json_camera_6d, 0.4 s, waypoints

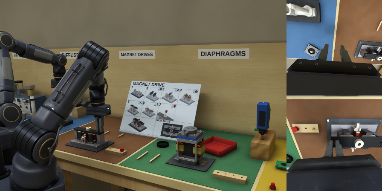R -206 161 1327, 5 98 20, -89 -5 44, 7. L -451 28 1560, 4 98 20, 85 7 -51, 35. Base. Camera 499, -4 -98 -20
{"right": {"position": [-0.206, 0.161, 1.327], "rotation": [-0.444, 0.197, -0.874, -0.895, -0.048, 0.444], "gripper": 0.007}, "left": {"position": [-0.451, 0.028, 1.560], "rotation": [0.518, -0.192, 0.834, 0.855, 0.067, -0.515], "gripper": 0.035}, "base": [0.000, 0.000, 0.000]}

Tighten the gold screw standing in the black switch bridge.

{"right": {"position": [-0.206, 0.161, 1.327], "rotation": [-0.762, 0.160, -0.628, -0.646, -0.120, 0.754], "gripper": 0.001}, "left": {"position": [-0.451, 0.028, 1.559], "rotation": [0.518, -0.193, 0.834, 0.855, 0.067, -0.515], "gripper": 0.035}, "base": [0.000, 0.000, -0.001]}
